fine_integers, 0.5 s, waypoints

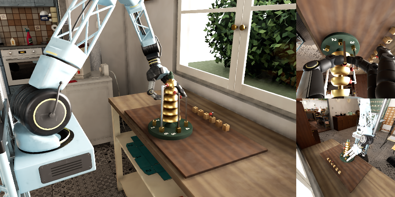R 631 219 138, 4 -43 -90, 99 -8 8, 1, tips 0 -15 157, 30 99 175, 0 9 159, -30 99 175. Base. Camera 41 -703 529, 45 83 -33, 88 -48 -2
63106,21935,13757,20475,18525,-3803,121,0,-1539,15703,3034,9944,17490,0,911,15913,-3034,9924,17503,0,0,0

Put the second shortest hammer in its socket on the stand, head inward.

61435,19785,12633,20477,18523,-3811,0,0,-808,15299,3034,9926,17500,0,-371,15197,-3034,9911,17511,-5,0,-1
